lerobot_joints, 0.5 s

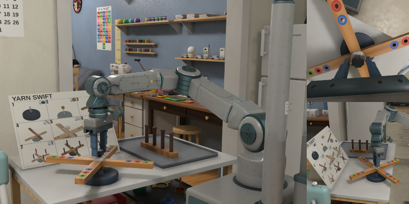R joints 11 70 88 95 109 -87 -121, 497 312 944, 1 -1 -100, -42 91 -1, 42. Torso joints 497. Camera -580 978 1310, 75 -64 -15, -64 -76 1
{"j1.pos": 10.8, "j2.pos": 70.4, "j3.pos": 88.5, "j4.pos": 94.9, "j5.pos": 109.0, "j6.pos": -87.2, "j7.pos": -121.4, "grip.pos": 38, "t1.pos": 497.1}

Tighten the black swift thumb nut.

{"j1.pos": 10.6, "j2.pos": 69.0, "j3.pos": 86.9, "j4.pos": 94.7, "j5.pos": 110.4, "j6.pos": -85.9, "j7.pos": -106.8, "grip.pos": 20, "t1.pos": 497.2}
